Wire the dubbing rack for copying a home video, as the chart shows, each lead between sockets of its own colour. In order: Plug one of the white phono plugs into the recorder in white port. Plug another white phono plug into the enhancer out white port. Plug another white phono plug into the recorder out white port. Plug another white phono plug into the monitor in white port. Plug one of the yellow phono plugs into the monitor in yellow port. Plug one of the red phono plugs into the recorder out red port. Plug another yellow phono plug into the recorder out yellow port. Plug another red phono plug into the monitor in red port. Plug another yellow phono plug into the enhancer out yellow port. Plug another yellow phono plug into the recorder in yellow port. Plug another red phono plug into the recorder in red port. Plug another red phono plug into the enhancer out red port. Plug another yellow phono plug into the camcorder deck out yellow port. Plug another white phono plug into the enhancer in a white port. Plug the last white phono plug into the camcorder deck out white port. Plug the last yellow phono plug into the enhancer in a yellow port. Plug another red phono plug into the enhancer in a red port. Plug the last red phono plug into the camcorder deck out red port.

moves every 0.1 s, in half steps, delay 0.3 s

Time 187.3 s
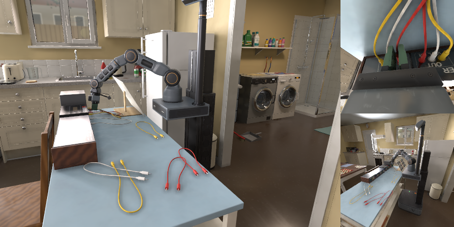C516 R357606637485599493539500408010e434509635

R485498494
R485498494498502504500
R483498493
R483498493499500506500
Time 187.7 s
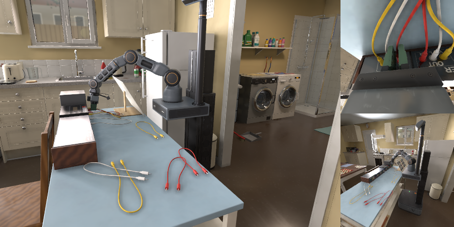C516 R356607637485599494539500408010e433510634

hold
hold
R488496496
R485496494
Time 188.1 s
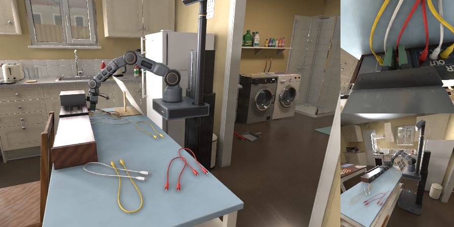C516 R355607636484598493539500408010e433511634

hold
hold
R492496498
R499496502
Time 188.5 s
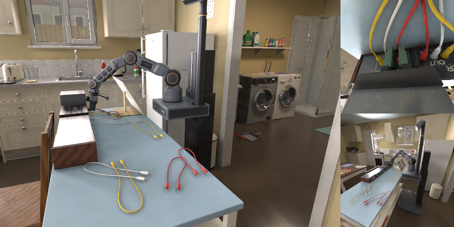C516 R355607636485599493539500408010e433511634

R502496501
hold
hold
R500500500500500500500
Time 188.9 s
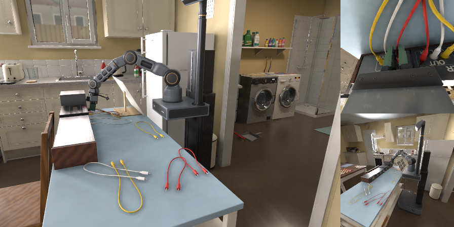C516 R355607636483598493539500408010e433510634

hold
hold
hold
R502500501500500500510
R502500501500500500507
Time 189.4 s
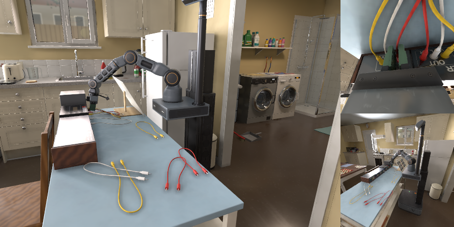C516 R355607636483598493539500408010e433510634

hold
hold
hold
hold
hold
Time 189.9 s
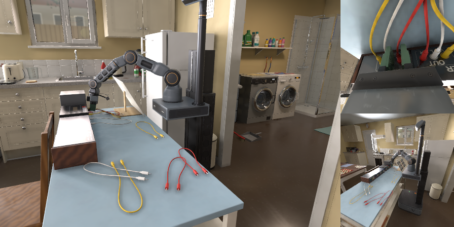C516 R355607636483598493539500408017e433510634

hold
R499500497
hold
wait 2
R508472502
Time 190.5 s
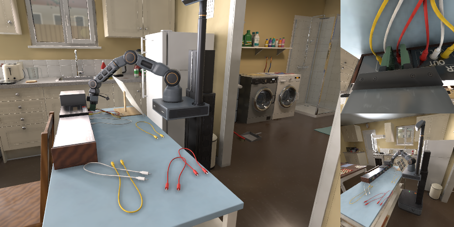C516 R355607636483598493539500408017e433510634

R519448499500496500505
R544458471500486500500
R568486439501474498500
R581500419502466496500
R586502410502464496500
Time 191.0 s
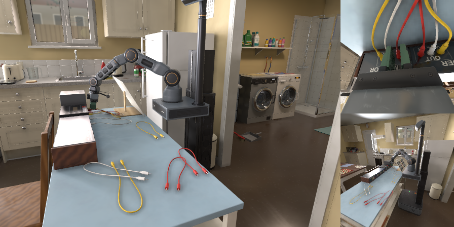C516 R360600634483598492543500410020e437502633

R586504405503462495500
R584506404503460495500
R583506403502460496500
R583504403502460496500
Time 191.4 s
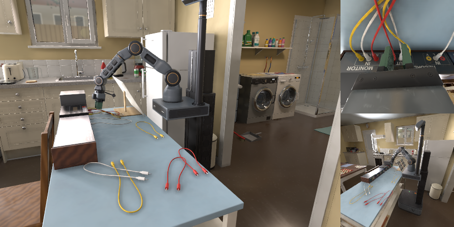C516 R378600615488599490565501424022e445492624

R584502404505460496500
R584504404505460496500
R587504408504460497500
R590502412504460497500
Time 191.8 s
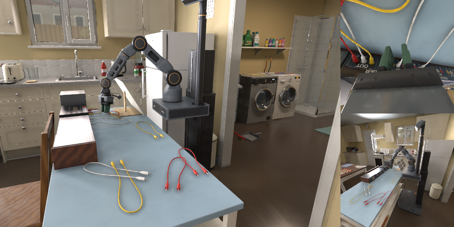C516 R394601597492599490583501444022e452486614

R598500418504462497500
R601500424502464496500
R605500429501464498500
R605500433503466499500
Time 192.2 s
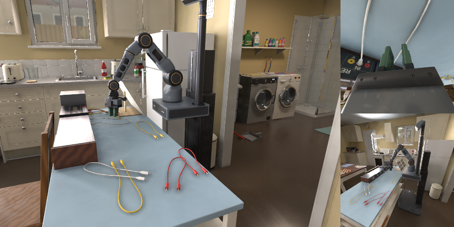C516 R416601576497600492596501474022e460483604

R609498435503466499500
R611498434503464499500
R609500435503464499500
R609500435503466499500
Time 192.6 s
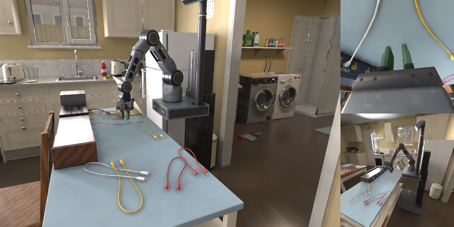C516 R437601563499600494600501497022e472479596

R609500435503466499500
R608500437503466499500
R608500437503466499500
R601498440503468499500
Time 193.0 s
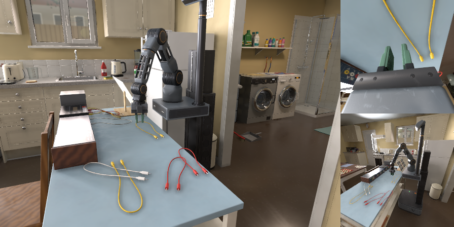C516 R464601548500600497596501526022e483479588

R580498452503474499500
R554500465502482501500
R528500481500490500500
R512500490
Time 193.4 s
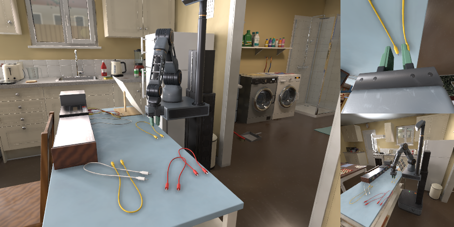C516 R483601537500600499589500546022e494480582

hold
R501500498
hold
hold
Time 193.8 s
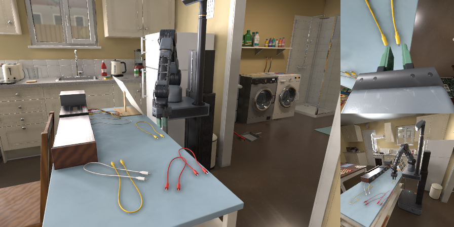C516 R489601533500600500586500552022e496481581

hold
R497526510
R492550519500502500500
R493558517
R495548509500502500500
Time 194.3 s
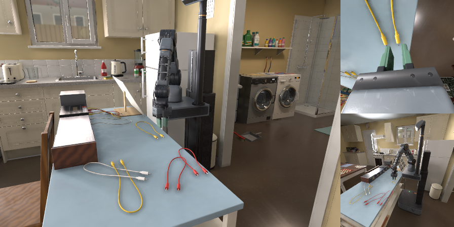C516 R488605535500600500586500551022e496482580

R498536504
R500522500
R500512500
R500508500
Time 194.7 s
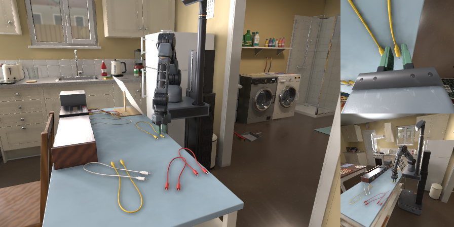C516 R488614536500600500586500550022e494488573

R500508500
R500508500
hold
hold
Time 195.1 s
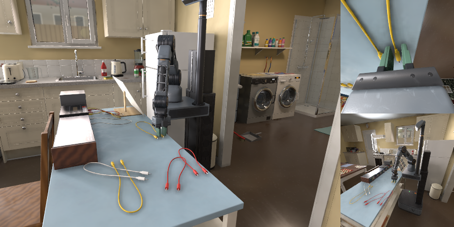C516 R488616536500600500586500550022e494489572

R500502500500500500478
hold
hold
hold
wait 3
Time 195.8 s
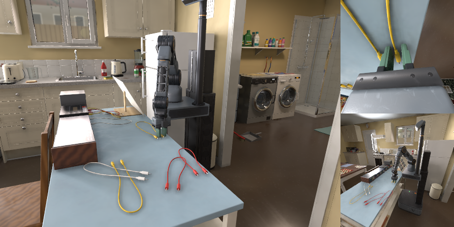C516 R488616536500600500586500550012e494490571

hold
R497474501
R496446500500500500500
R492430503500504500500
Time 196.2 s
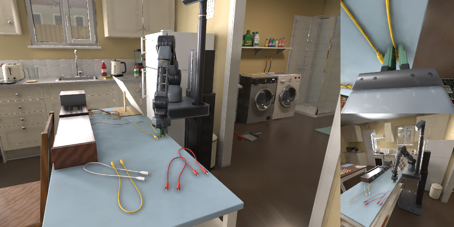C516 R488616536500600500586500550010e494490571

R477434506500512500500
R439456513501532498500
R403482521503550499500
R382496526502560501500
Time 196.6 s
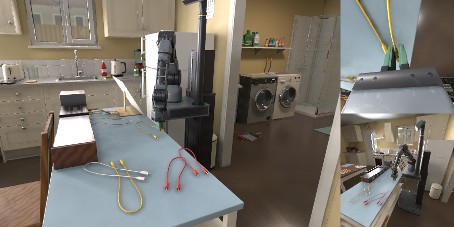C516 R484602537500600499590500544010e494481581

R380500527501562503500
R380500527499562502500
R380500527500562500500
R380500525502562501500
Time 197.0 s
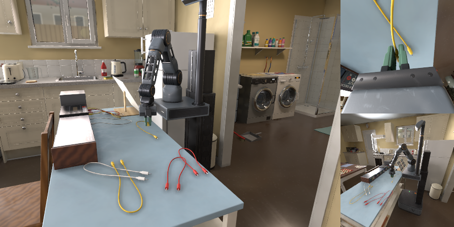C516 R459601542500600500600500501010e483481585

R382500526502560501500
R380500527502562501500
R380500527501562503500
R377500528501562503500
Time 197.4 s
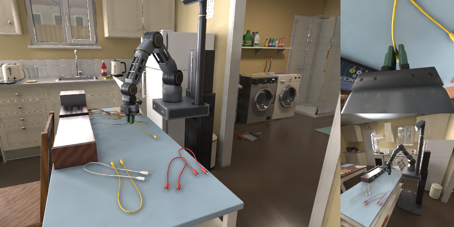C516 R436601547501600500592499462010e470485588

R380500527500562500500
R382500526500560500500
R392502525499556502500
R426514515501538503500
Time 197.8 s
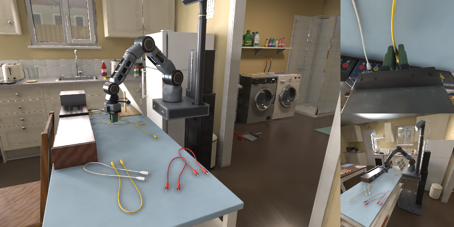C516 R407600553502600500561499420010e457492591

R458526507502520501500
R480530499500508500500
R492528498
R498518499
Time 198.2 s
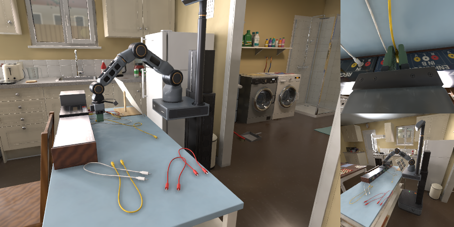C516 R393603556501600501540500408010e448501592

R500508500
hold
hold
hold
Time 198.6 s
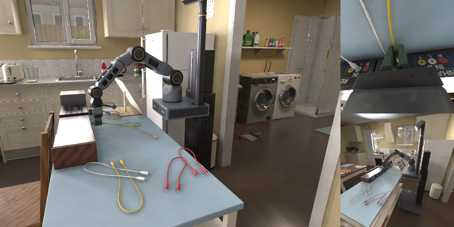C516 R392607556501600500539500408010e447504592

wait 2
R498500499
R493500496
R491500495
R491500495
R490500497
R490500497
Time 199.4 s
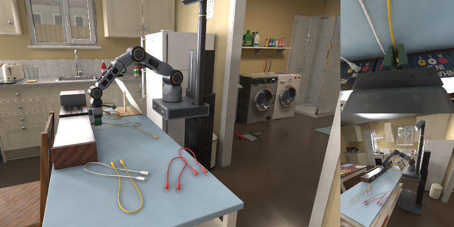C516 R391607555501600500539500408010e446505591

R488500496
R487500495
R485500494
R487500495
